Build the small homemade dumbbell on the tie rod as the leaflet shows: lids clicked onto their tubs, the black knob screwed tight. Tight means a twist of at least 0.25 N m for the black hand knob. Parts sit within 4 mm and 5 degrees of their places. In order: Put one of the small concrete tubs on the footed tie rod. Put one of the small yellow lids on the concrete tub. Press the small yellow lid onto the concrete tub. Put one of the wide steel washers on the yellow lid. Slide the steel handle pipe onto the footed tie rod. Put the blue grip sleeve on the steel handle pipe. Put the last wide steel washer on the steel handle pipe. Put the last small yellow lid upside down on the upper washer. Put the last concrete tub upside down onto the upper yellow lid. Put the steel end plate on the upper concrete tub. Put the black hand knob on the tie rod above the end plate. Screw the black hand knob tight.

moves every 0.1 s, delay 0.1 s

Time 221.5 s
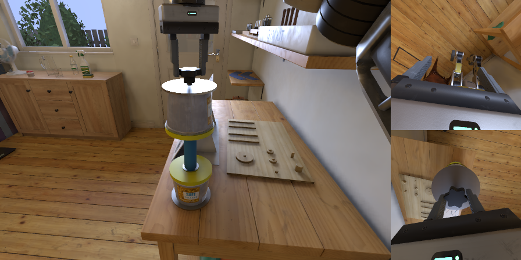C529 R496522358500600500402500483049e546489311 L423550274500600501592500539110e375519224

R500500503500558501500e499494495
R500500503500558500500
R500500503501558500500
R501500503501558500500
R501500502500558500500e501499500
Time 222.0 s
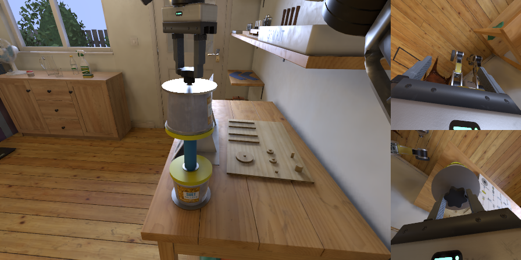C529 R496522358500600500437500578049e545487309 L423550274500600501592500539110e375519224

R501500502500557500500
R501500502500557500500
R501500502500554500500
R501500501500534500500
R501500501500513500500
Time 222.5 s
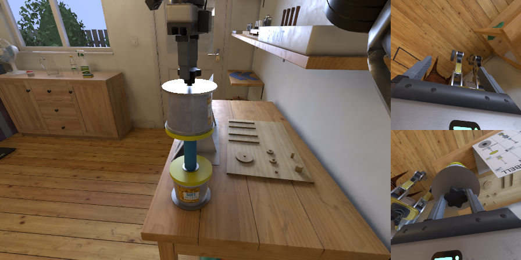C529 R496522358500600501536499593049e545486308 L423550274500600501592500539110e375519224

hold
hold
R501500501500500500515
hold
hold
